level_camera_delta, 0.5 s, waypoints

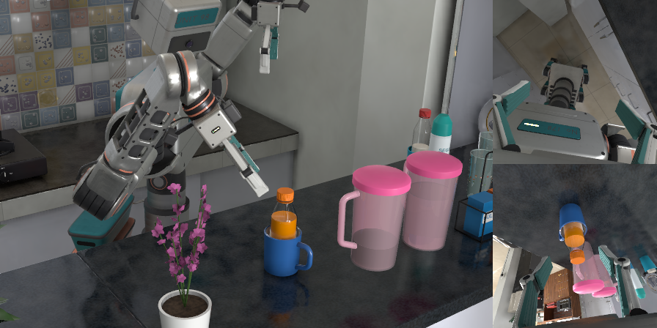R 32 577 1299, 57 82 10, -17 0 99, 86. L 75 513 1907, 0 100 0, -18 0 -98, 144. Camera 793, 1 39 92, 100 -3 0

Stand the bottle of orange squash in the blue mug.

R489484499500500501500 L500500500
